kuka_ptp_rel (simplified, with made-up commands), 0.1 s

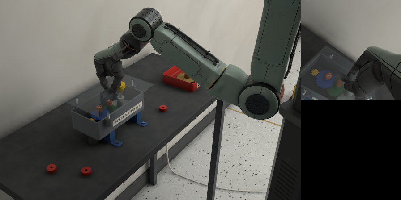R joints -36 -4 124 -10 -82 13, 458 257 954, 3 1 -100, 93 36 3, 1, tips 19 41 148, 22 68 150, 8 54 76, -14 48 69. Torso joints 735. Camera -471 643 1528, 74 -42 -53, -50 -87 0

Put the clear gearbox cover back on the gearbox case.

PTP_REL {A1 -0.02, A2 -0.07, A3 -0.09, A4 -0.02, A5 0.16, A6 0.04}
GRIP(0.1)
